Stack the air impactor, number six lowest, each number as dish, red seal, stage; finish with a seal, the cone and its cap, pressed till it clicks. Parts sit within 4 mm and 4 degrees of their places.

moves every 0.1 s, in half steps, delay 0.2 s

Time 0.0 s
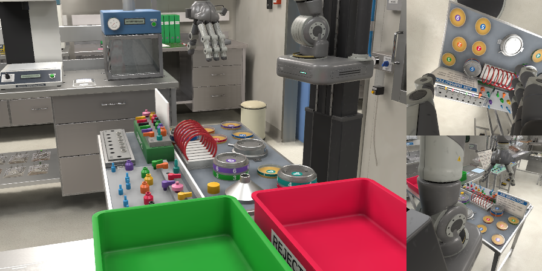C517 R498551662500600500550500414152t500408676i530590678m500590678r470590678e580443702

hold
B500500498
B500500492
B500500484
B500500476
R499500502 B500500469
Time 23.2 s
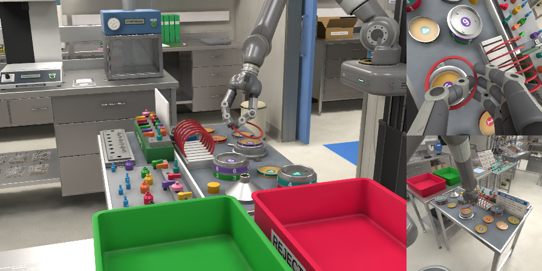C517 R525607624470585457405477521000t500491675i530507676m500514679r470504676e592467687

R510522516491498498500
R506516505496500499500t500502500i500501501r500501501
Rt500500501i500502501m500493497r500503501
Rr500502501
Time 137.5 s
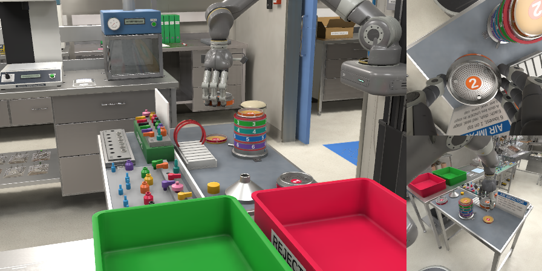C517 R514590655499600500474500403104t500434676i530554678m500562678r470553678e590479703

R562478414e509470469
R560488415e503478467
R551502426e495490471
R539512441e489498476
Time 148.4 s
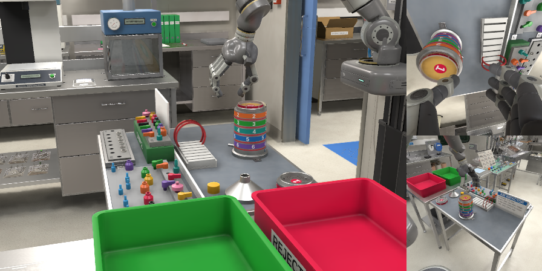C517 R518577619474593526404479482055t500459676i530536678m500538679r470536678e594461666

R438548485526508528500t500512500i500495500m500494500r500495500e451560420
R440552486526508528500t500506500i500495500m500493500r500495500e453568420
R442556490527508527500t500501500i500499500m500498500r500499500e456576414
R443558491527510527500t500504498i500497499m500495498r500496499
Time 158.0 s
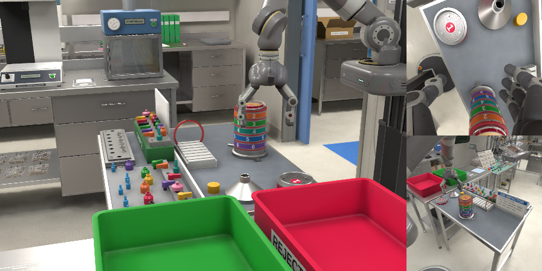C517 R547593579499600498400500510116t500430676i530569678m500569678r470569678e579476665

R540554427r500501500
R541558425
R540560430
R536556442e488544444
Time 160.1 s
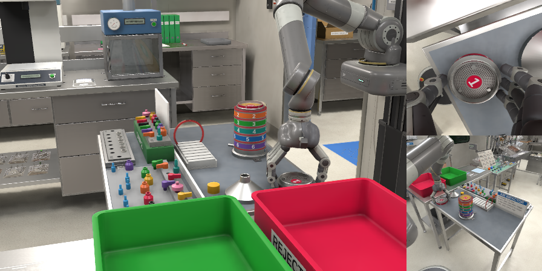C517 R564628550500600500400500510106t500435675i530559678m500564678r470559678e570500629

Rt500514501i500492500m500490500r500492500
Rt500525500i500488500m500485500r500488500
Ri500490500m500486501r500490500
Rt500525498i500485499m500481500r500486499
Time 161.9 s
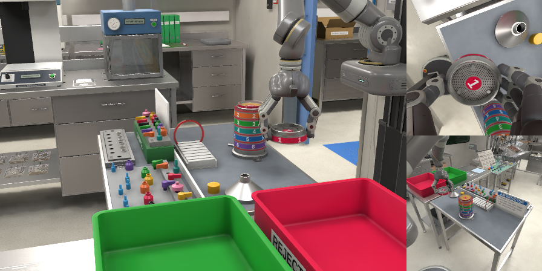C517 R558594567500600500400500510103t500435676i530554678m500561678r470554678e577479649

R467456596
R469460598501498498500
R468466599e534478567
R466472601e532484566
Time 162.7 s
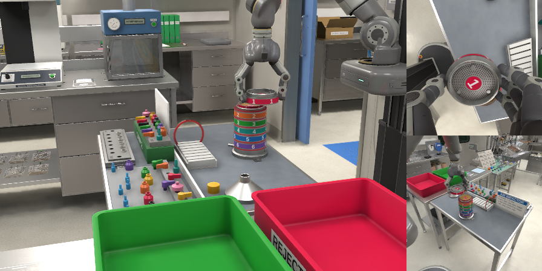C517 R543578610500600499400500509103t500434676i530554678m500561678r470554678e592466682

R482516549
R490518525
R497512508
hold
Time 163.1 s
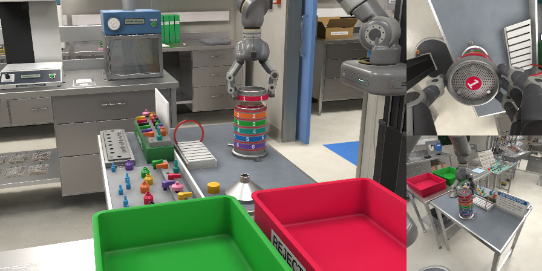C517 R538580624500600500400500509103t500434676i530554678m500561678r470554678e596465690

hold
hold
R500508500e491510505
R499518502e486514504
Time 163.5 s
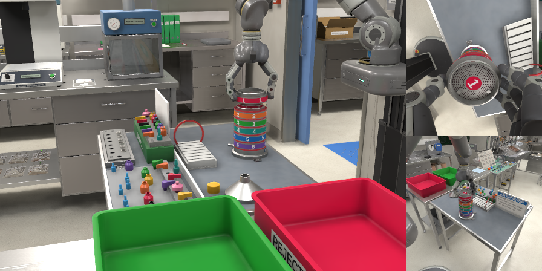C517 R538581624500600500400500509103t500434676i530554678m500561678r470554678e595466690

R499524502
R500522500t500510500i500496500m500493500r500496500
R501518498t500503500i500499500m500498500r500499500
R500510500t500499500i500501500m500501500r500501500
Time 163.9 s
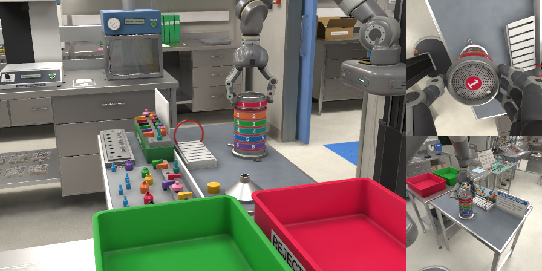C517 R538586624500600500400500509103t500434676i530554678m500561678r470554678e593468691

R500504500t500498500i500502500m500502500r500502500
Rt500497500i500503500m500503500r500504500
Rt500496500i500505500m500504500r500505500
Rt500492500i500514500m500510500r500514500
Rt500496500m500507500
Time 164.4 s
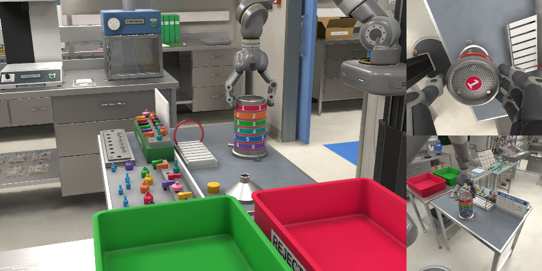C517 R538588624500600500400500509108t500432676i530556678m500563678r470556678e592469690

Rm500503500
Rt500501500
hold
hold
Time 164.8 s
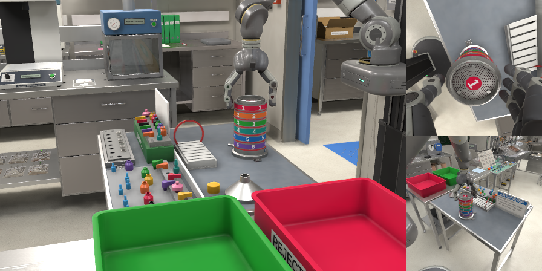C517 R538588624500600500400500509119t500428676i530569678m500570678r470569678e592469690

R500490500
R500478500
R500456500
R496440499503500502500t500505500i500496500m500495500r500496500
R482430494513502510500t500513500i500488500m500487500r500488500e528466468
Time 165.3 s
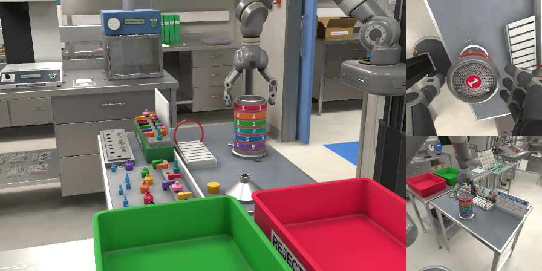C517 R537585624500600500400500509119t500428676i530569678m500570678r470569678e593468690

R468432485519502518500i500488500m500487500r500488500e521468448
R452450477524502521500i500488500m500487500r500488500e502478433
R439472475527502524500t500505500i500488500m500487500r500488500e481494427
R429496474529502525500t500504500i500488500m500488500r500488500e464510426
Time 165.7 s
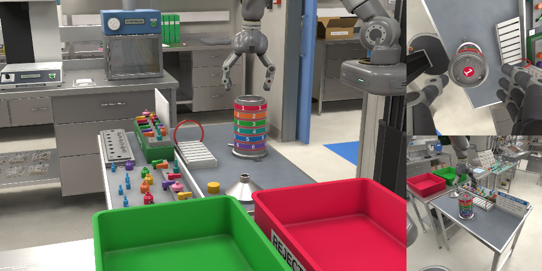C517 R534571623493599508401492510099t500437676i530560678m500560678r470560678e599461684

R427514476527502524500t500506500i500488500m500488500r500488500
R430530478526502525500t500509500i500488500m500488500r500488500
R435542482527502527500t500510500i500488500m500488500r500488500
R440552486527500527500t500512500i500488500m500488500r500488500
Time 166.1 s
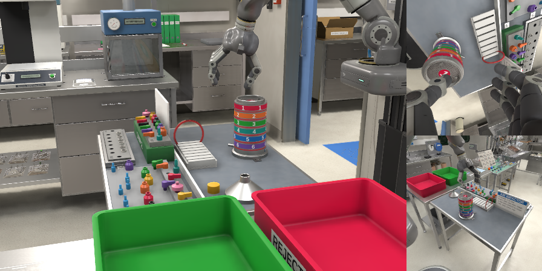C517 R519569618476593527404473508080t500442676i530546678m500545678r470546678e592463668

R443558488527500527500t500512500i500488500m500488500r500488500
R447564494527502527500t500512500i500488500m500488500r500488500e454560429
R450568499527502527500t500512500i500494500m500495500r500490500e456568430
R453570504529500525500t500512500i500495500m500495500r500495500
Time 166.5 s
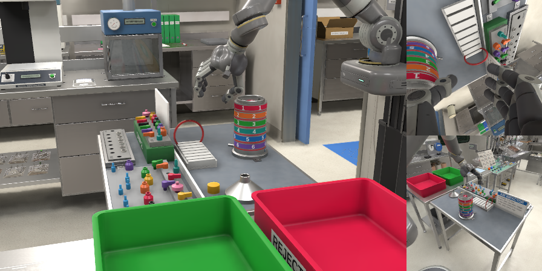C517 R505578615460580545411455502053t500455676i530532678m500531678r470532678e583472652

R457570509529500525500t500512500i500496500m500496500r500497500
R459570516526500525500i500499500m500500501r500499500
R459568523524500524500t500505498i500495499m500496499r500495499
R461560530522500520500t500503500i500498500m500499500r500499500
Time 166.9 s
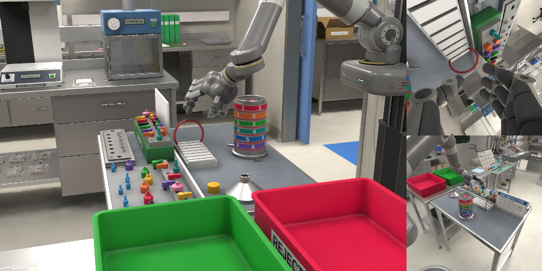C517 R494592616448561560421439493032t500468676i530524678m500523678r470523678e575487636

R466550534516500515500t500504499i500498499m500497499r500498499
R475534529508500509500t500510498i500496499m500495499r500496499
R484518520t500500501i500500501m500500501r500501500
R491508511t500504499i500498500m500498500r500499500
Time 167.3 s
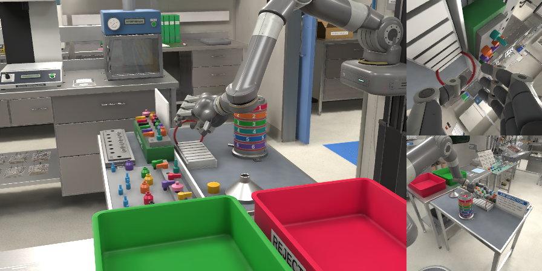C517 R485604621441543569430430484024t500474675i530521678m500521678r470520678e570503626

Rt500498501i500502500m500503500r500503501
Rt500499501i500502500m500502500
hold
hold
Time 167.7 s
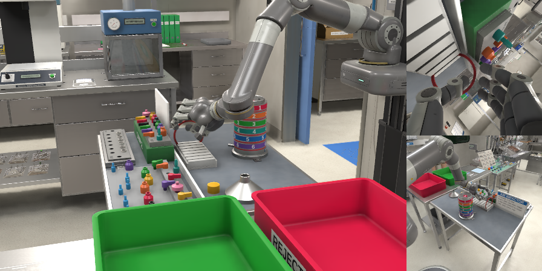C517 R483607624440541569431429483019t500478675i530520678m500520678r470520678e569506626

R495504506
R487508513e491512511
R484510518e490514513
R485512519t500504500i500496500m500496500r500496500e491512511
R488508516t500505500i500495500m500495500r500495500
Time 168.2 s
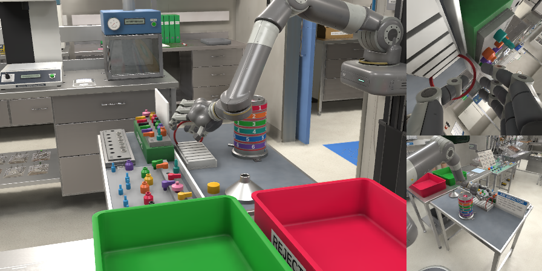C517 R481608626440541569431429483022t500476676i530521678m500521678r470521678e568507627

R489506514t500505500i500495500r500495500
R491506511t500505500i500495500m500495500r500495500
Rt500505500i500495500m500495500r500495500
Rt500505500i500495500m500495500r500495500
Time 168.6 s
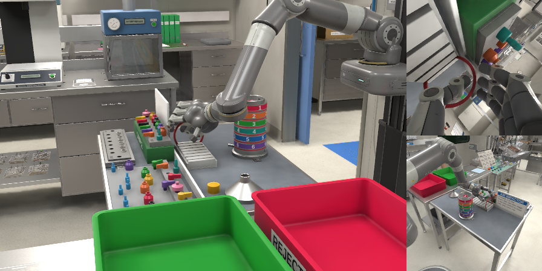C517 R478610629440541569431429483013t500481676i530517678m500517678r470516678e567509629

R500500500t500505500i500495500m500495500r500495500
Rt500505500i500495500m500495500r500495500
Rt500501500i500498500m500499500r500498500
Rt500503498i500499499m500497498r500499499
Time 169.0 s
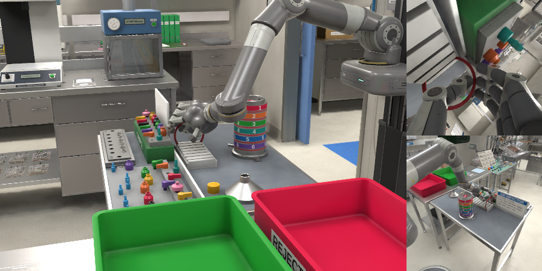C517 R478610630440541569431429483003t500486676i530511678m500512679r470511678e566509629

Rt500506496i500499498m500495497r500498498
R500498500t500509496i500497498m500494497r500497498
R500488500t500508497
R500472500m500493498
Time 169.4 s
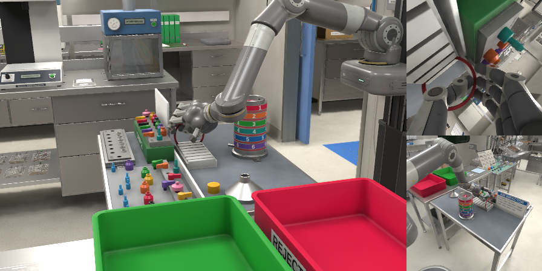C517 R478610630440541569431429483001t500488675i530508677m500512678r470508677e566509629

R503448500498500499500t500506498m500492497
R503428500494500498500m500491497
R509422502481498495500r500499500
R513424506469494491500e526406584
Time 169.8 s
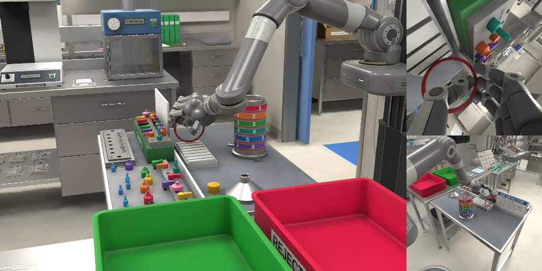C517 R478602629440542568431429483001t500489675i530506676m500513679r470506676e568504630

R519426505465494490500e533408597
R523434503462494490500
R528440499462494490500
R536442500463492489500
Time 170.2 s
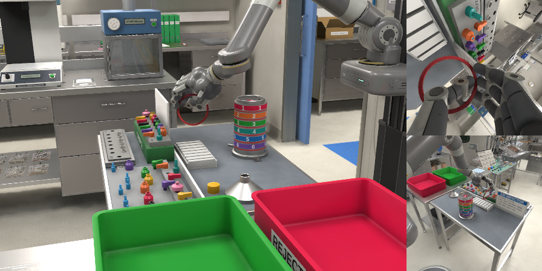C517 R481586630441559555427431496000t500489675i530506676m500513679r470505676e574485645

R540446501461492488500
R543450501461494488500
R547456501461494488500
R550460501461494488500e563462582
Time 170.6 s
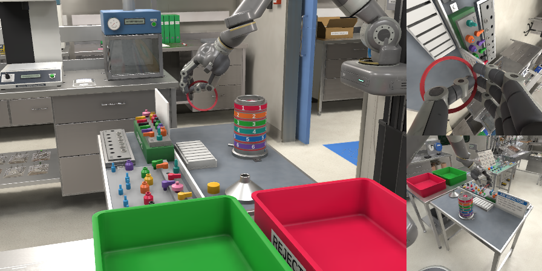C517 R489574629444576532422438510000t500489675i530506676m500513679r470505676e585469664

R553464501460494489500e561470581
R554468502462492490500i500499500m500490496e566470568
R558474500463492489500e572470554
R561480500461492488500e570476547
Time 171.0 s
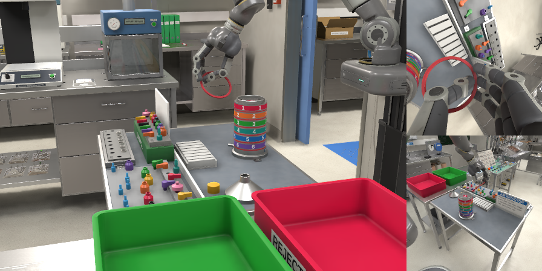C517 R501566629450586507417449522000t500489675i530506676m500513679r470505676e598460681

R560486501461494488500e562486554
R559492503461494488500e551502568
R560506501460492489500e537522585
R557516502460492489500
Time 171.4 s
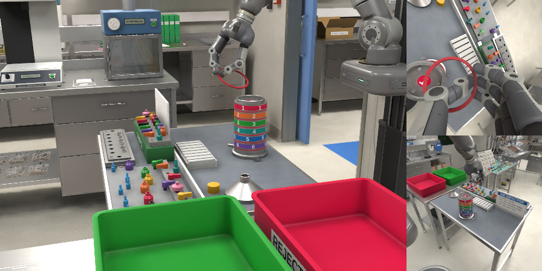C517 R514562629457588481412463529000t500489675i530505676m500513678r470505676e613454691

R547532501465494490500
R534544502472494491500
R520542498484496495500
R508530499492498497500
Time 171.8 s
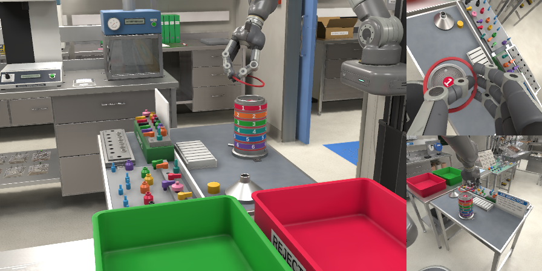C517 R526567629465583456408478532000t500489675i530505676m500513678r470505676e619462710

R504516498
hold
hold
hold
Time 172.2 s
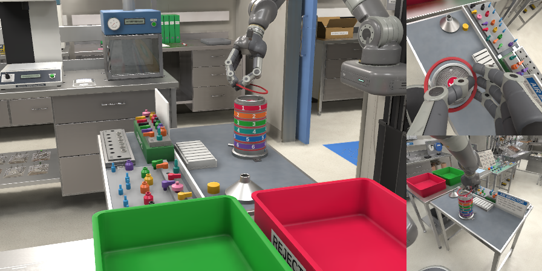C517 R528573628467581451407482532000t500489675i530505676m500513678r470505676e616469718

R501508498502502504500
R501516498504502508500
R501518496504500508500
R501518498
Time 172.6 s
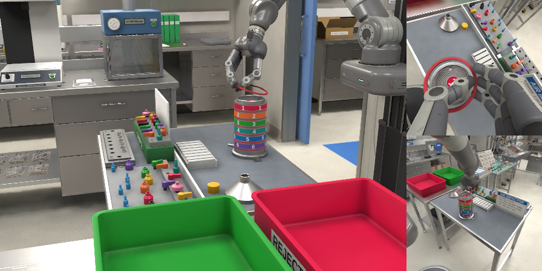C517 R528574628466581452408480532000t500489675i530505676m500513678r470505676e616468717

R500516500
R499514502t500504499m500492497
R498508499t500501500m500497499
R497504500t500499500i500501500m500501500r500501500
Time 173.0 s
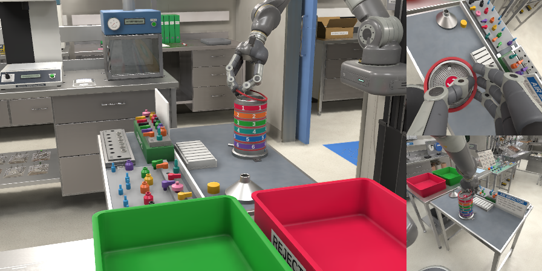C517 R528578628463580453408477532000t500489675i530505676m500513678r470505676e615466713

Rt500498499i500503500m500502500r500503500
Rt500497499i500504500m500503500r500504500
Rt500496499i500505500m500504499r500505500
Rt500490500i500511501m500508499r500512501
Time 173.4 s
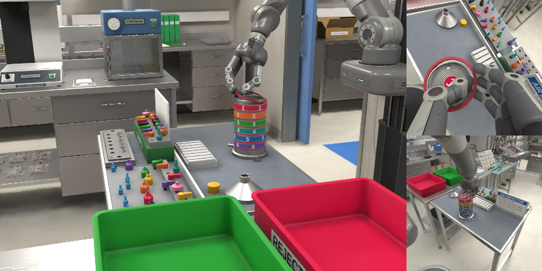C517 R528579628463580453408477532004t500487675i530507676m500515679r470507676e614466713

Rt500491501i500511502m500506500r500511502
Ri500509502m500503500r500509502
R500498500i500505501
R500490500
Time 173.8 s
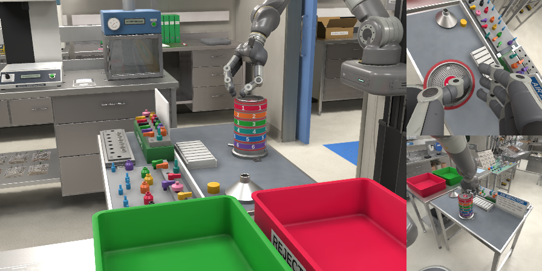C517 R528579628463580453408477532019t500479675i530518677m500521678r470518677e614466713

R500480500
R499472494t500499500r500501500
R499472482
R498482460
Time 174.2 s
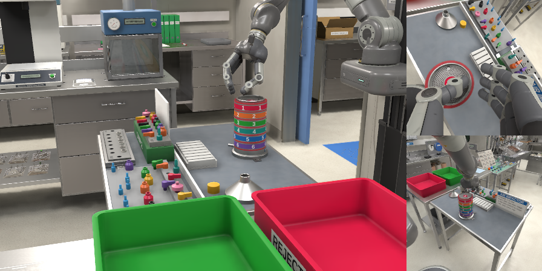C517 R528576628463580453408477532021t500477676i530521678m500521678r470521678e615466714

R497496436
R496510418e458482434
R496520411502502497500t500496500i500504500m500504500r500504500e448486424
R496524415508506493500t500490500i500510500m500509500r500510500e449488416
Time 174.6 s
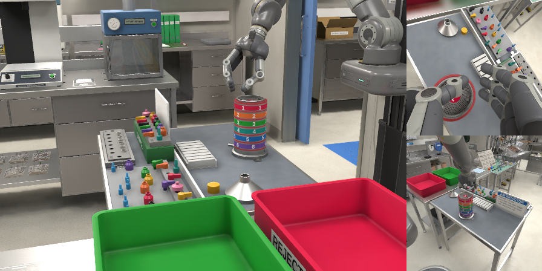C517 R527573618464581453408477532022t500477676i530521678m500521678r470521678e614462707

R497524423512510491500r500509500e453492414
R497522426513510490500m500506500e453500420
R498526425514512488500e446514427
R498530422516514487500e440526427
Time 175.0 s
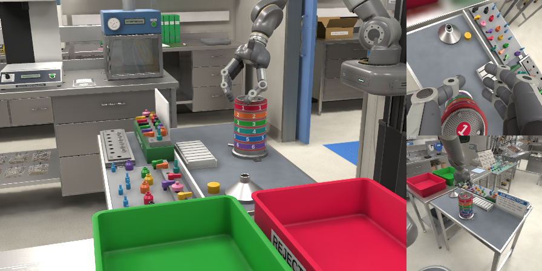C517 R527578599466585460408480535037t500469676i530530678m500529678r470530678e602460690

R497532416516514487500e440530417
R498534415516512487500
R498538412517512485500
R496540408518514484500
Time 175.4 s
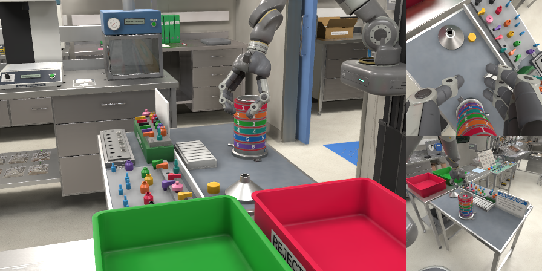C517 R526585582472592473410485542041t500467676i530531678m500531678r470531678e590466673

R496544405518516484500
R499548405520516485500e458574385
R499550408520514485500
R498552412517514485500
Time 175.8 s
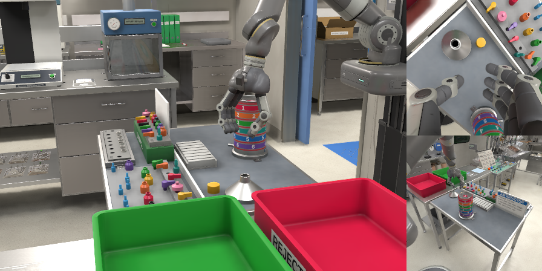C517 R526595562482598489414490550041t500467676i530531678m500531678r470531678e578477650

R500550419514512488500
R502548433511508493500
R500542452505504497500
R498530473
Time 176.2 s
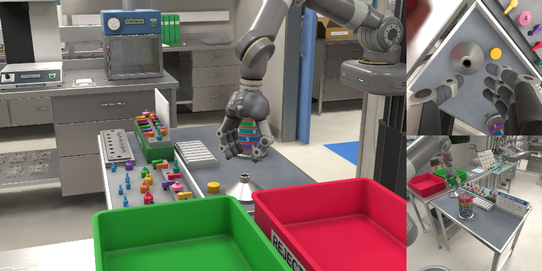C517 R527606544493600503418493557041t500467676i530531678m500531678r470531678e574496625

R497518490
R500508497
hold
hold
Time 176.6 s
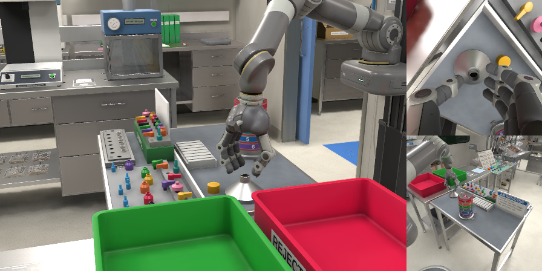C517 R527613538494600505419492558041t500467676i530531678m500531678r470531678e574505615

hold
hold
R498510499
R497520500t500504500i500496500m500496500r500496500
R497526500t500511500i500488500m500488500r500488500
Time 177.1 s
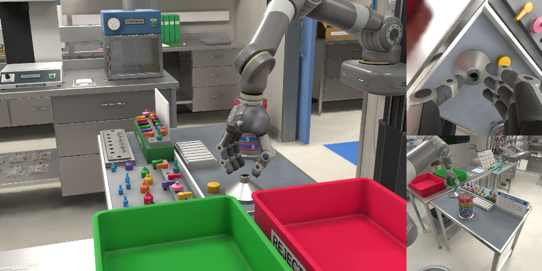C517 R527613538494600504419492558041t500467676i530531678m500531678r470531678e574505616

R500524500t500511500m500488500r500488500
R502518501t500501500i500499500m500499500r500499500e493516502
R500510500t500506498i500498499m500497499r500497499
Rt500515495i500494498m500492497r500494498
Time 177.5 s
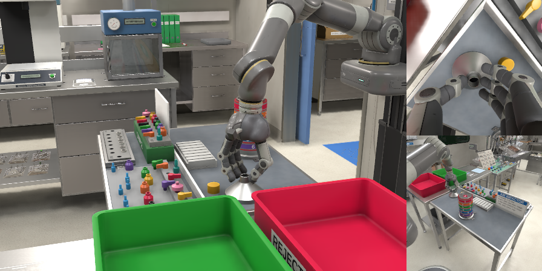C517 R526618538494600504419492558024t500475676i530521678m500522678r470521678e573508615

Rt500523491i500488496m500487496r500488496
hold
Ri500493498m500482495r500493498
Rt500515494m500480494
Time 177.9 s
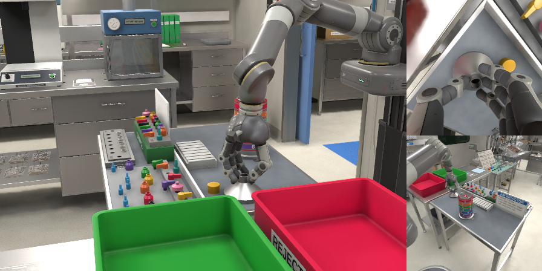C517 R526619538494600504419492558021t500481674i530514675m500525678r470514675e573510615

Rt500513495i500499500
Rt500511497i500501501r500501501
R499490502t500510497m500482495
R500476503t500509497i500502501m500484496r500502501
R501452506t500508497i500502501m500486496r500502501
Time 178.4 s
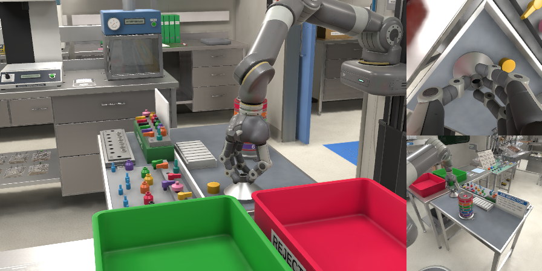C517 R526619538494600505419492558021t500481674i530510674m500525679r470509674e573510615

R501432511t500507497i500503501m500487496r500503501
R504414524500502500500t500505498i500503501m500488496r500503501
R507406539500506500500t500504499
R508408555500514500500t500505499m500485496e512428556
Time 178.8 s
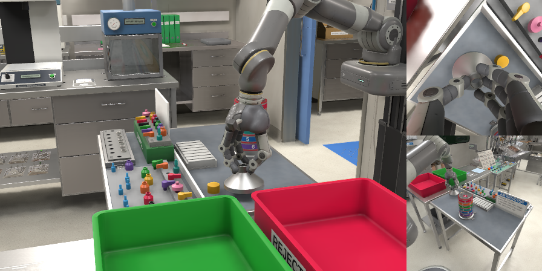C517 R526610539493600504419492558022t500481675i530512676m500525679r470512676e574503617

R511416567500520497500t500506498
R510424574500524497500t500507497
R511428580501526498500
R513436587501526498500m500489496
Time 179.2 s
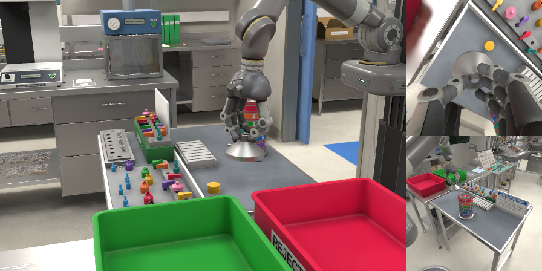C517 R528590551494600504424493565022t500479676i530514676m500524679r470513676e577487629

R515442591501526498500t500507498m500488496
R514448595501526498500e536444564
R514452595501526498500m500487496e539450564
R515458598501526498500e544452560
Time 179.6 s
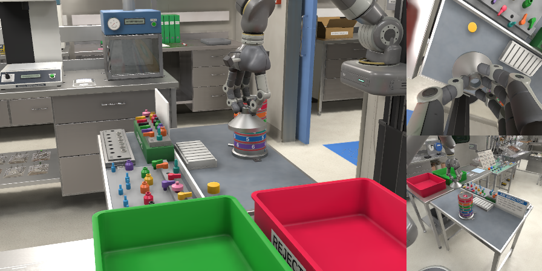C517 R530576569495600505438493578022t500479675i530514676m500524679r470514676e584472643

R516462599500526497500
R514468602500526497500
R515472604501526498500
R515478604501526498500
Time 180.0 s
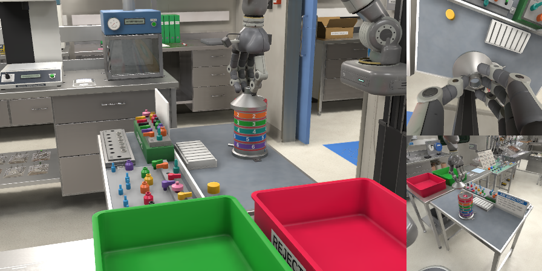C517 R533567590496600506455493589022t500478676i530514676m500523679r470514676e594461657

R515486601501522498500
R514500590501514498500e539480531
R510510571501506498500
R505516545
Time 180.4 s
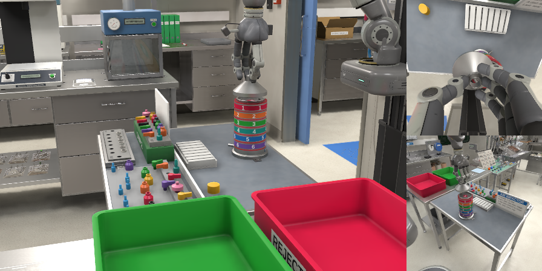C517 R536563613497600506472494596022t500478676i530514676m500523679r470514676e607452666

R502516520t500507498m500488496
R502512504
hold
Ri500501501
